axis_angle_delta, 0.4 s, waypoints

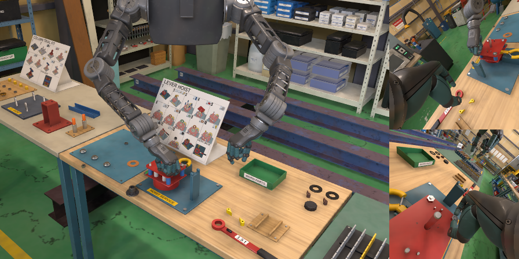R 566 -82 85, 0 0 -100, 54 84 0, 5, tips 18 32 105, 18 62 108, 6 43 71, -10 40 62. L 667 166 215, -1 0 -100, -32 95 1, 17, tips 15 -25 125, 15 -70 125, 6 -43 74, -10 -40 66. Base. Camera 1833 -68 947, -88 6 -46, 6 100 2

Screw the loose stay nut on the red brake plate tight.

right position: -0.1 -0.2 0.0; rotation: 0.01 -0.01 -1.00 35.9; gripper: 0.0; thumb: 0.0 0.5 -0.3; index: 0.1 -0.8 -0.4; middle: 0.0 0.0 -0.4; ring: 0.0 0.0 -0.4
left position: 0.0 -0.1 0.0; thumb: 0.0 0.0 0.0; index: -0.1 0.0 0.0; middle: 0.0 0.0 0.0; ring: 0.0 0.0 0.0
base: 0.0 0.0 0.0
